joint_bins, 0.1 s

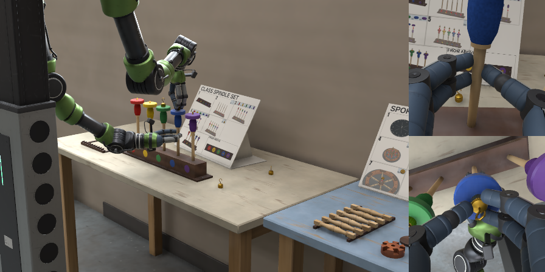R joints -24 25 81 28 -81 132, 586 53 263, -1 -4 -100, -29 -96 4, 7, tips 0 -12 144, 12 13 146, -12 11 145. L joints -13 1 52 130 -50 -52, 579 52 145, 99 -15 0, -15 -99 0, 6, tips 0 13 145, 12 -11 146, -12 -11 147. Torso joints 773. Base. Camera -946 -1530 740, 70 66 -26, 68 -73 0

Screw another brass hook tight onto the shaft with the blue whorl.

126 127 130 113 133 153 0 128 125 129 128 131 129 128 130 129 123 128 128 141 133 118 0 128 128 128 128 128 128 128 128 128 128 128 128 128
